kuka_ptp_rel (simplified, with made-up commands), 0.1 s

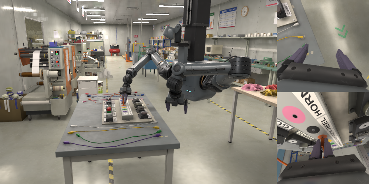R joints 35 121 -64 129 -19 23 68, 340 -428 899, 44 46 -77, -72 69 0, 13. L joints 129 52 -116 127 -68 50 -157, 307 182 998, -41 -29 -87, -57 82 0, 94. Torso joints 307. Base. Camera 1149 1063 1408, -52 -82 -24, -84 54 1

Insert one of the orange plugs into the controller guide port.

R: PTP_REL {A1 -0.13, A2 -0.27, A3 -0.20, A4 0.04, A5 0.07, A6 -0.53, A7 0.02}
R: GRIP(0.1)
